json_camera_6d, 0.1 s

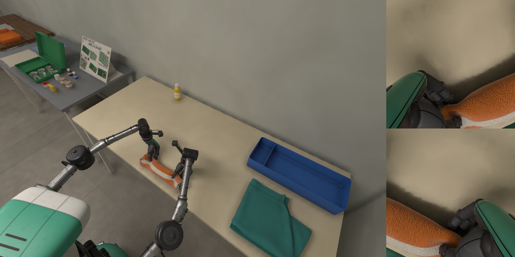R -97 257 1006, -60 75 26, 43 3 90, 14, tips 16 33 124, 21 62 125, 4 63 124, -13 60 122, -28 61 109. L -237 178 1078, -18 98 6, -41 -2 -91, 13, tips 16 -33 123, 21 -60 124, 4 -62 124, -13 -59 122, -27 -59 109. Base. Camera 1761, 1 -68 -74
{"right": {"position": [-0.097, 0.257, 1.006], "rotation": [-0.675, -0.656, 0.336, 0.426, 0.025, 0.905], "gripper": 0.014, "thumb": [0.016, 0.033, 0.124], "index": [0.021, 0.062, 0.125], "middle": [0.004, 0.063, 0.124], "ring": [-0.013, 0.060, 0.122], "little": [-0.028, 0.061, 0.109]}, "left": {"position": [-0.237, 0.178, 1.078], "rotation": [0.893, 0.184, -0.410, -0.414, -0.018, -0.910], "gripper": 0.013, "thumb": [0.016, -0.033, 0.123], "index": [0.021, -0.060, 0.124], "middle": [0.004, -0.062, 0.124], "ring": [-0.013, -0.059, 0.122], "little": [-0.027, -0.059, 0.109]}, "base": [0.000, 0.000, 0.000]}

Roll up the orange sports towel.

{"right": {"position": [-0.093, 0.255, 1.010], "rotation": [-0.679, -0.657, 0.327, 0.439, -0.006, 0.899], "gripper": 0.018, "thumb": [0.015, 0.029, 0.124], "index": [0.021, 0.066, 0.125], "middle": [0.004, 0.067, 0.125], "ring": [-0.013, 0.067, 0.122], "little": [-0.028, 0.068, 0.109]}, "left": {"position": [-0.233, 0.175, 1.082], "rotation": [0.890, 0.185, -0.417, -0.427, 0.013, -0.904], "gripper": 0.017, "thumb": [0.015, -0.029, 0.124], "index": [0.021, -0.066, 0.126], "middle": [0.004, -0.066, 0.125], "ring": [-0.012, -0.066, 0.122], "little": [-0.028, -0.068, 0.109]}, "base": [0.000, 0.000, 0.000]}
